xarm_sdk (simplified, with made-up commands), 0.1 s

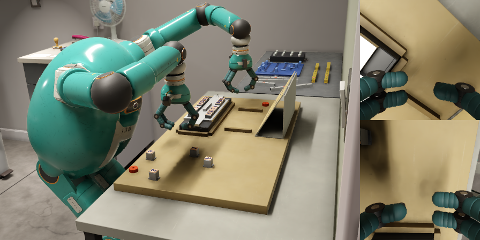R 371 -135 71, -1 2 -100, -100 -7 1, 26, tips 0 -23 128, 12 21 130, -12 20 130. L 483 251 79, 0 0 -100, 81 59 0, 27, tips 0 23 130, 12 -21 131, -12 -21 131. Base. Camera 806 -1202 539, -34 87 -36, 94 35 -6
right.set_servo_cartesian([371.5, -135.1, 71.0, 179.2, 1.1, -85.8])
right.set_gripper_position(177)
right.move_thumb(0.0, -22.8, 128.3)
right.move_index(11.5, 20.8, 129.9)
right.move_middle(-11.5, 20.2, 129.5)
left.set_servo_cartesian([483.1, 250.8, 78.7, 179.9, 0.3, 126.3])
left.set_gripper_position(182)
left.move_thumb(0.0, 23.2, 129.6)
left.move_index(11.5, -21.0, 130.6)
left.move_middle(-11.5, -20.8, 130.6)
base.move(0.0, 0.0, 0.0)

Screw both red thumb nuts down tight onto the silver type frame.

right.set_servo_cartesian([355.3, -191.7, 71.6, 179.1, 0.7, -82.9])
right.set_gripper_position(155)
right.move_thumb(0.0, -21.4, 128.8)
right.move_index(11.5, 18.8, 129.6)
right.move_middle(-11.5, 18.4, 129.3)
left.set_servo_cartesian([536.4, 261.3, 73.8, 179.8, 0.3, 148.3])
left.set_gripper_position(116)
left.move_thumb(0.0, 20.5, 127.1)
left.move_index(11.5, -17.3, 129.1)
left.move_middle(-11.5, -17.3, 129.1)
base.move(-0.1, 0.2, 0.0)
